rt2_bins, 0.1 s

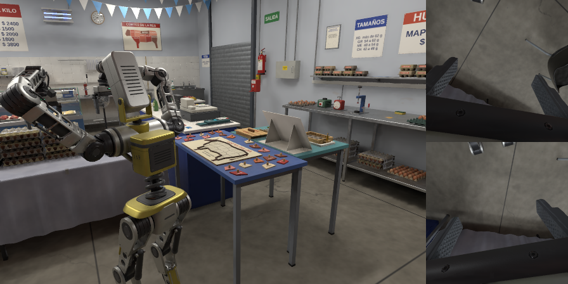R 279 0 433, 0 0 -100, 0 100 0, 110. L 274 297 413, 0 0 -100, 0 100 0, 110. Base. Camera -985 669 629, 63 -73 -27, -76 -65 -2

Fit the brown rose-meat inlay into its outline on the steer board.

0 128 128 128 128 128 128 0 128 128 128 128 128 128 0 148 128 116
